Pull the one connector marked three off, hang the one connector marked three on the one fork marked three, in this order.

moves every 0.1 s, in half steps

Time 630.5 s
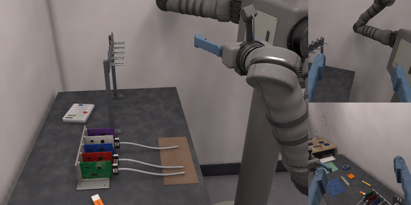C529 R524509526450507413413488549124e510565616 L541556442485507599599500515124e591625385

hold
Le518490486
Le545474464
Le571458443
Le584442436
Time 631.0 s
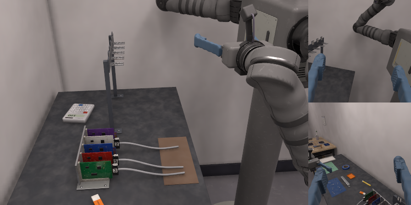C529 R524509526450507413413488549124e510565616 L541556442485507599599500515124e597621380

Le586434437
Le583426440
Le581418443
Le577410448
Le572404454
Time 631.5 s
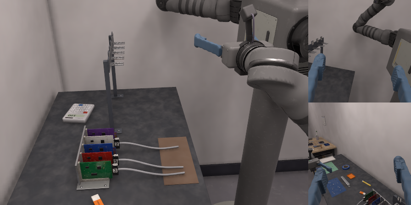C529 R524509526450507413413488549124e510565616 L541556442485507599599500515124e614606368

Le567400461
Le561396466
L497502498500498500460e551404473
L485506494500494500460e531430483
L465514486498488499460
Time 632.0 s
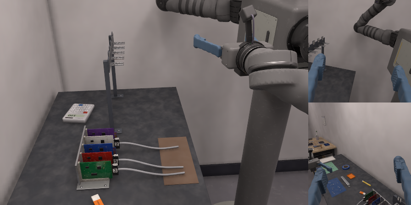C529 R524509526450507413413488549124e510565616 L540557441484507598599500516124e625586361

L437528474497478500500
L413542466497468500500
L401558465500458500460
L403570469503452500460
L417580477506450502460
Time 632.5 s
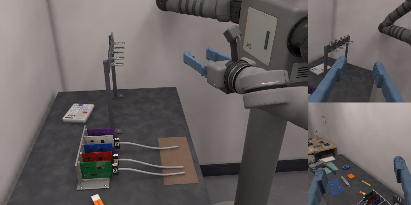C529 R524509526450507414413488549124e510565616 L523567435460507592592500540037e626587362

L429586484508450506478
L443590492510448507500
L454594498510448507500
L462598504510448507500
L467602507508448506500e554558541
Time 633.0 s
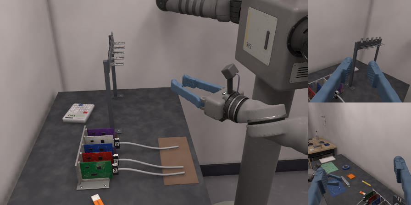C529 R524509526450507413413488549124e510565616 L512586434431499572572500569028e636603369

L470608510506450505500e547540533
L473612512502450501500e531510516
L472614514498450496500e498468483
L472608514496452492500e461438458
L470602507494456485500
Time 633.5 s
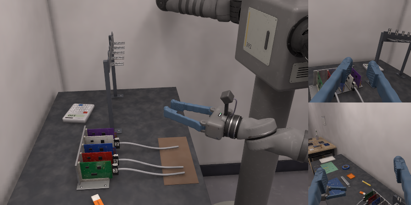C529 R524509526450507414413488549124e510565616 L505609437411499545545499589028e639605371

L468594499490462480500
L466586492489466474500
L462586491485468466500
L458580493486472459500
L455572493487476455500
